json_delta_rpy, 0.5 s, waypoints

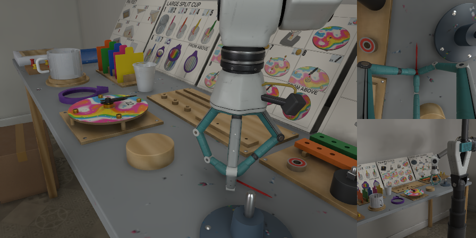R 484 -239 -14, 0 0 -100, -95 31 0, 7, tips 0 -9 166, 9 5 167, -9 5 167. Camera 179 -519 284, 53 75 -39, 82 -58 0

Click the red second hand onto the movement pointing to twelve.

{"arm": {"position": {"x": -16.2, "y": 94.7, "z": 34.6}, "rotation": {"roll": -0.5, "pitch": 0.1, "yaw": 18.0}, "grip": 0.00, "thumb": {"thumb_x": 0.0, "thumb_y": 7.0, "thumb_z": -4.0}, "index": {"index_x": -10.0, "index_y": -6.0, "index_z": -6.0}, "middle": {"middle_x": 10.0, "middle_y": -6.0, "middle_z": -6.0}}}
